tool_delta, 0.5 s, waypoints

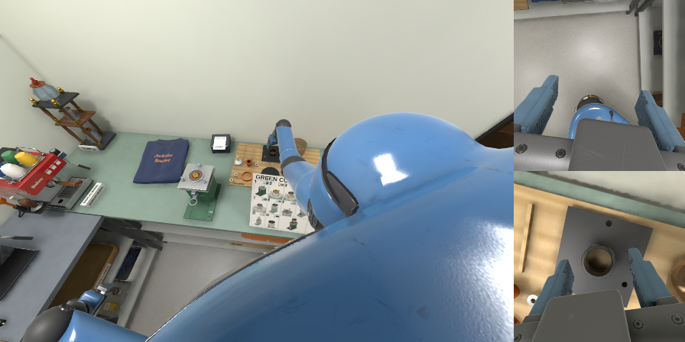R 109 787 745, -11 94 32, 95 0 31, 68. L -517 710 -38, -32 94 12, 37 1 93, 94. Base. Head -38 55. Camera 1682, 0 82 57, 100 0 0

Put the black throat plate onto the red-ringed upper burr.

R476496545500500500500 L500500500 B500500500
